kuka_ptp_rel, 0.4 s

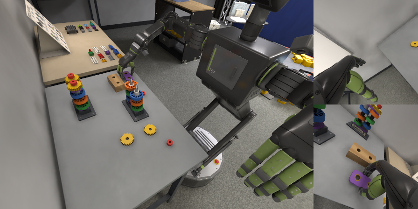R joints 94 101 -105 123 -118 50 -144, 377 -431 23, -1 0 -100, 100 -7 -1, 39, tips 15 18 124, 24 73 126, 7 73 125, -10 42 56, -21 40 53. L joints 117 71 -74 112 90 -97 40, 416 325 310, 0 0 -100, -100 0 0, 96, tips 15 12 123, 21 -106 124, 4 -106 125, -13 -107 122, -28 -104 102. Torso joints 337. Base. Camera 669 310 565, -42 -57 -71, -84 53 7

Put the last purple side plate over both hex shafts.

R: PTP_REL {A1 3.62, A2 -5.45, A3 9.05, A4 2.37, A5 6.12, A6 12.05, A7 2.74}
R: GRIP(24.8)
